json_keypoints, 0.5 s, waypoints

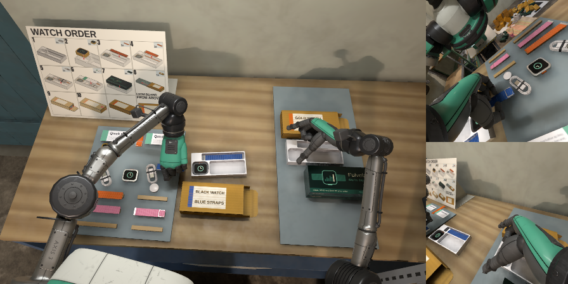R 615 -351 112, -13 62 -77, 98 20 -1, 66, tips 15 -8 124, 15 101 125, 7 43 75, -10 40 66, -22 39 60. L 551 11 34, 0 1 -100, 100 -1 0, 8, tips 17 -31 106, 18 -63 108, 7 -44 68, -10 -40 61, -21 -40 55. Base. Camera 186 -154 907, 47 4 -88, 6 -100 -2
{"right": {"points": [631.0, -426.0, 204.5, 573.1, -359.4, 112.5, 656.9, -342.5, 111.8], "thumb": [14.6, -8.2, 124.2], "index": [14.8, 101.2, 125.2], "middle": [6.5, 43.4, 74.7], "ring": [-9.7, 39.8, 66.4], "little": [-21.5, 39.2, 59.5]}, "left": {"points": [551.0, 9.8, 154.5, 565.4, 10.3, 34.5, 537.5, 10.7, 34.4], "thumb": [17.4, -30.6, 106.1], "index": [18.1, -63.1, 107.7], "middle": [6.6, -43.9, 68.4], "ring": [-9.6, -39.9, 60.6], "little": [-21.2, -39.6, 54.8]}, "base": [0.0, 0.0, 0.000]}

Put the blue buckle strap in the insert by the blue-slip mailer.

{"right": {"points": [632.0, -424.9, 204.7, 573.6, -359.6, 112.3, 657.2, -342.1, 111.3], "thumb": [14.6, -8.2, 124.4], "index": [14.8, 101.4, 125.3], "middle": [6.5, 43.3, 74.8], "ring": [-9.8, 39.8, 66.5], "little": [-21.2, 39.4, 59.0]}, "left": {"points": [558.1, -7.3, 165.4, 566.7, -3.4, 45.3, 548.0, -10.4, 45.4], "thumb": [17.4, -32.7, 104.8], "index": [18.7, -59.3, 106.2], "middle": [6.6, -43.9, 64.9], "ring": [-9.7, -40.5, 58.4], "little": [-21.3, -41.0, 52.2]}, "base": [0.0, 0.2, -0.001]}
